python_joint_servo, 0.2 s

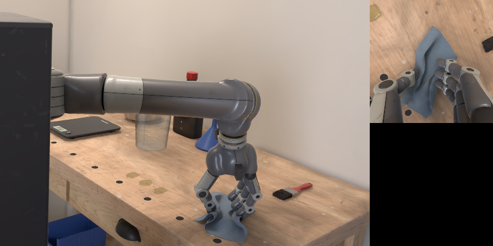R joints 45 93 -93 91 76 108 -51, 94 -691 910, 16 -25 -96, -50 -85 14, 36, tips 0 -41 176, 30 19 179, 0 19 178, -30 22 178. Torso joints 799. Camera -572 110 1397, 69 -66 -28, -67 -74 9
arm.servo_j([0.793, 1.628, -1.620, 1.580, 1.330, 1.883, -0.885])
arm.gripper.move(0.036)
arm.move_thumb(0.000, -0.041, 0.176)
arm.move_index(0.030, 0.019, 0.179)
arm.move_middle(0.000, 0.019, 0.178)
arm.move_ring(-0.030, 0.022, 0.178)
torso.move(0.799)

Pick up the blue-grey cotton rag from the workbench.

arm.servo_j([0.788, 1.637, -1.622, 1.585, 1.342, 1.870, -0.885])
arm.gripper.move(0.024)
arm.move_thumb(0.000, -0.029, 0.176)
arm.move_index(0.030, 0.018, 0.178)
arm.move_middle(0.000, 0.017, 0.178)
arm.move_ring(-0.030, 0.018, 0.178)
